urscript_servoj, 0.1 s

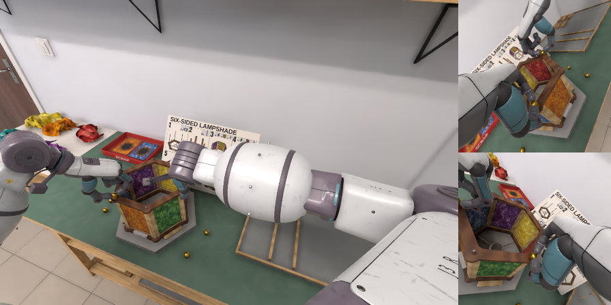R joints 71 54 -90 124 31 -58 61, 558 -102 193, 5 3 -100, 92 39 5, 4, tips 24 39 133, 27 71 135, 8 56 78. L joints 14 21 -14 128 -142 88 167, 497 96 195, 3 -4 -100, -69 72 -5, 3, tips 24 -40 133, 27 -73 135, 9 -56 79. Torso joints 568. Base. Camera 105 -287 723, 78 7 -62, 12 -99 5
servoj([1.2438, 0.9399, -1.5642, 2.1681, 0.5456, -1.0115, 1.0704]) # right
rq_move(247) # right
set_thumb([0.024, 0.039, 0.133]) # right
set_index([0.027, 0.071, 0.135]) # right
set_middle([0.008, 0.056, 0.078]) # right
servoj([0.2361, 0.3627, -0.2468, 2.2325, -2.4776, 1.5306, 2.9069]) # left
rq_move(248) # left
set_thumb([0.024, -0.040, 0.133]) # left
set_index([0.027, -0.073, 0.135]) # left
set_middle([0.009, -0.056, 0.079]) # left
set_torso([0.568])
set_base([0.000, 0.000, 0.0000])

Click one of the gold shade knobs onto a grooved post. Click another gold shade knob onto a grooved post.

servoj([1.2394, 0.9362, -1.5644, 2.1598, 0.5405, -1.0061, 1.0696]) # right
rq_move(255) # right
set_thumb([0.025, 0.052, 0.127]) # right
set_index([0.029, 0.059, 0.128]) # right
servoj([0.2332, 0.3623, -0.2472, 2.2264, -2.4788, 1.5239, 2.9023]) # left
rq_move(255) # left
set_thumb([0.026, -0.054, 0.127]) # left
set_index([0.029, -0.061, 0.129]) # left
set_middle([0.009, -0.055, 0.080]) # left
set_base([0.000, 0.000, -0.0001])
